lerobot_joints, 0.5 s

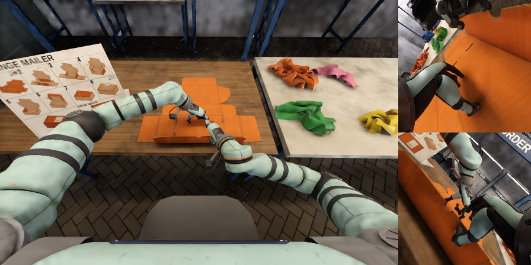R joints 32 35 -55 133 14 -88 84, 419 -39 873, 42 16 -89, 84 31 45, 25, tips 14 13 90, 13 65 92, 5 37 62. L joints 69 32 -65 74 111 -64 -29, 519 4 812, 1 0 -100, 0 100 0, 46, tips 12 0 101, 12 -79 102, 5 -37 62. Torso joints 229. Base. Head 0 50. Camera 137 0 1338, 52 0 -85, 0 -100 0
{"right_j1.pos": 32.1, "right_j2.pos": 35.1, "right_j3.pos": -55.0, "right_j4.pos": 132.6, "right_j5.pos": 13.8, "right_j6.pos": -88.0, "right_j7.pos": 84.0, "right_grip.pos": 31, "right_thumb_x.pos": 14.2, "right_thumb_y.pos": 13.0, "right_thumb_z.pos": 90.3, "right_index_x.pos": 13.2, "right_index_y.pos": 64.9, "right_index_z.pos": 91.8, "right_middle_x.pos": 5.1, "right_middle_y.pos": 36.8, "right_middle_z.pos": 62.0, "left_j1.pos": 68.7, "left_j2.pos": 31.5, "left_j3.pos": -65.1, "left_j4.pos": 73.7, "left_j5.pos": 111.1, "left_j6.pos": -63.7, "left_j7.pos": -29.1, "left_grip.pos": 56, "left_thumb_x.pos": 12.1, "left_thumb_y.pos": 0.3, "left_thumb_z.pos": 101.4, "left_index_x.pos": 12.0, "left_index_y.pos": -78.9, "left_index_z.pos": 102.1, "left_middle_x.pos": 5.1, "left_middle_y.pos": -36.8, "left_middle_z.pos": 62.5, "t1.pos": 228.6, "forward.pos": 0.0, "left.pos": 0.0, "turn_left.pos": 0.0, "pan.pos": 0.0, "tilt.pos": 50.5}

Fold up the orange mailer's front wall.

{"right_j1.pos": 36.7, "right_j2.pos": 42.4, "right_j3.pos": -49.4, "right_j4.pos": 126.8, "right_j5.pos": 29.4, "right_j6.pos": -80.2, "right_j7.pos": 77.4, "right_grip.pos": 41, "right_thumb_x.pos": 13.0, "right_thumb_y.pos": 6.8, "right_thumb_z.pos": 94.3, "right_index_x.pos": 13.2, "right_index_y.pos": 73.9, "right_index_z.pos": 96.8, "right_middle_x.pos": 5.0, "right_middle_y.pos": 36.2, "right_middle_z.pos": 62.6, "left_j1.pos": 67.6, "left_j2.pos": 31.0, "left_j3.pos": -64.6, "left_j4.pos": 72.7, "left_j5.pos": 111.5, "left_j6.pos": -63.2, "left_j7.pos": -31.0, "left_grip.pos": 51, "left_thumb_x.pos": 11.2, "left_thumb_y.pos": -3.4, "left_thumb_z.pos": 100.3, "left_index_x.pos": 12.4, "left_index_y.pos": -76.7, "left_index_z.pos": 102.5, "left_middle_x.pos": 5.2, "left_middle_y.pos": -36.7, "left_middle_z.pos": 63.2, "t1.pos": 228.2, "forward.pos": 0.1, "left.pos": 0.0, "turn_left.pos": 0.0, "pan.pos": -0.1, "tilt.pos": 50.5}
